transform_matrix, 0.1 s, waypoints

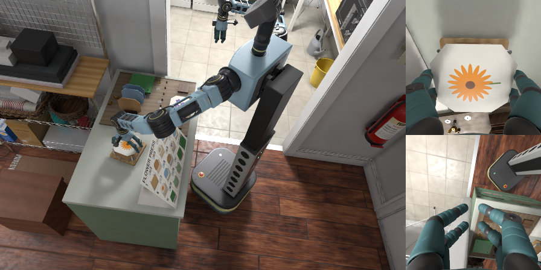R 419 -248 1146, 0 0 -100, -71 70 0, 16, tips 19 -16 131, 19 16 131, -19 16 131, -19 -16 131. L 391 527 890, 0 -1 -100, 93 36 0, 112, tips 19 73 126, 19 -73 127, -19 -73 126, -19 73 127. Base. Camera -320 918 2142, 30 -47 -83, -76 -64 9
right matrix: -0.702 -0.712 0.002 0.419 -0.712 0.702 0.000 -0.248 -0.001 -0.001 -1.000 1.146; gripper: 0.016; thumb: 0.019 -0.016 0.131; index: 0.019 0.016 0.131; middle: -0.019 0.016 0.131; ring: -0.019 -0.016 0.131
left matrix: -0.355 0.935 -0.001 0.391 0.935 0.355 -0.007 0.527 -0.006 -0.004 -1.000 0.890; gripper: 0.112; thumb: 0.019 0.073 0.126; index: 0.019 -0.073 0.127; middle: -0.019 -0.073 0.126; ring: -0.019 0.073 0.127
base: 0.000 0.000 0.000

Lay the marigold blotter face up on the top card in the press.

right matrix: -0.709 -0.705 -0.004 0.419 -0.705 0.709 0.010 -0.248 -0.004 0.010 -1.000 1.146; ring: -0.019 -0.017 0.130
left matrix: -0.342 0.940 -0.001 0.391 0.940 0.342 0.000 0.527 0.000 -0.001 -1.000 0.873; thumb: 0.019 0.070 0.127; index: 0.019 -0.068 0.129; middle: -0.019 -0.068 0.129; ring: -0.019 0.068 0.129
